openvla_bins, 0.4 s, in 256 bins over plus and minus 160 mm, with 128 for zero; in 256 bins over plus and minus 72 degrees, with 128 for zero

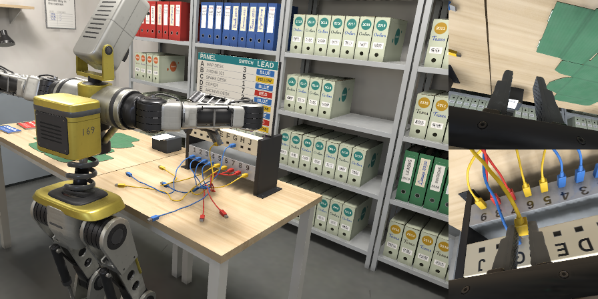R -29 -33 1556, 34 69 64, -72 -25 65, 15. L -575 -99 1737, 27 73 63, -76 -24 60, 29. Base. Camera 647, 7 -95 -30

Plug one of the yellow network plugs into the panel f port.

138 128 152 129 123 126 0 128 128 128 128 128 128 67 128 128 128
